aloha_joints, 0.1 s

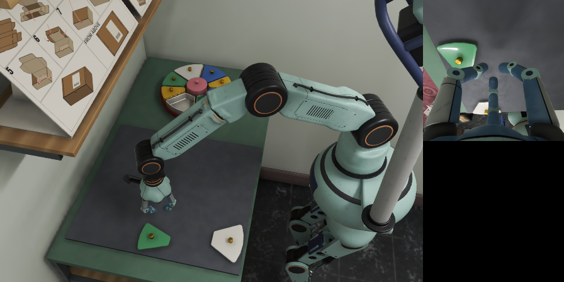R joints -24 51 71 -3 53 149, 563 253 80, 0 -1 -100, -54 -84 1, 23, tips 0 -20 147, 17 10 146, -17 10 147. Torso joints 308. Base. Camera 259 857 1177, 14 -63 -77, -98 -21 0
[-0.419, 0.898, 1.245, -0.060, 0.916, 2.597, 0.16, 0.000, -0.020, 0.147, 0.017, 0.010, 0.146, -0.017, 0.010, 0.147, 0.308, 0.000, 0.000, 0.000]

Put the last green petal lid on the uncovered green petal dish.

[-0.489, 0.977, 1.107, -0.047, 0.966, 2.613, 0.16, 0.000, -0.020, 0.147, 0.016, 0.009, 0.146, -0.017, 0.009, 0.147, 0.308, 0.000, 0.000, 0.000]
